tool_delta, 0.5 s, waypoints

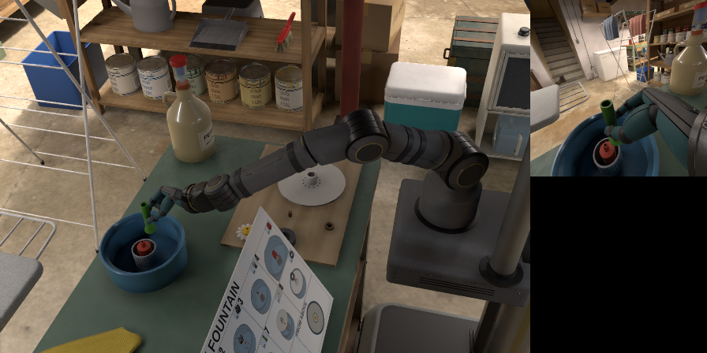R -326 923 908, -75 59 -29, -35 1 94, 6, tips 14 25 104, 15 49 105, 5 38 52. Base. Camera 1063, -4 67 74, 100 6 0

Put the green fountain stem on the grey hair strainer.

R501495533511501492494t504516495i501485494m500500500
